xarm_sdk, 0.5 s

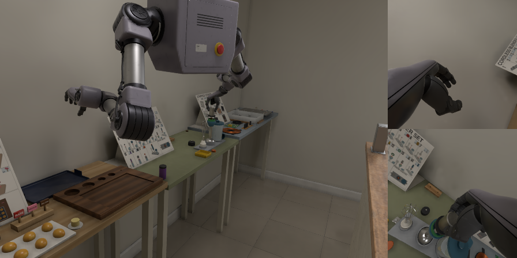R 492 -643 1033, 0 0 -100, 94 33 0, 28, tips 15 25 124, 22 69 125, 5 68 125, -12 43 55, -28 40 51. L 370 281 1144, 67 -2 -74, -72 22 -66, 40, tips 15 -19 124, 23 -74 125, 5 -75 125, -13 -75 122, -34 -75 109. Base. Camera -819 724 1393, 71 -66 -26, -67 -74 6
right.set_servo_cartesian([491.8, -642.7, 1033.0, 179.8, 0.0, 109.2])
right.set_gripper_position(251)
right.move_thumb(15.3, 25.3, 124.1)
right.move_index(22.4, 69.1, 125.4)
right.move_middle(5.0, 68.4, 125.2)
right.move_ring(-11.8, 43.0, 55.5)
right.move_little(-27.7, 39.9, 51.2)
left.set_servo_cartesian([369.9, 280.6, 1144.4, -138.5, 7.7, -100.2])
left.set_gripper_position(358)
left.move_thumb(15.2, -19.0, 124.1)
left.move_index(22.9, -74.3, 125.4)
left.move_middle(5.0, -74.6, 125.3)
left.move_ring(-13.3, -74.7, 121.8)
left.move_little(-33.9, -75.0, 109.5)
base.move(0.0, 0.0, 0.0)

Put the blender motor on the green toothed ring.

right.set_servo_cartesian([493.7, -643.2, 1029.7, 179.8, 0.1, 109.2])
right.set_gripper_position(122)
right.move_thumb(20.4, 65.4, 107.0)
right.move_index(20.4, 47.6, 117.4)
right.move_middle(5.0, 48.4, 116.9)
right.move_ring(-11.7, 43.0, 55.4)
right.move_little(-27.5, 40.0, 51.2)
left.set_servo_cartesian([370.2, 280.5, 1144.5, -138.5, 7.6, -100.2])
left.set_gripper_position(357)
left.move_thumb(15.2, -18.9, 124.1)
left.move_index(22.7, -73.8, 125.3)
left.move_middle(5.0, -74.0, 125.3)
left.move_ring(-13.6, -75.1, 121.7)
left.move_little(-34.0, -75.2, 109.5)
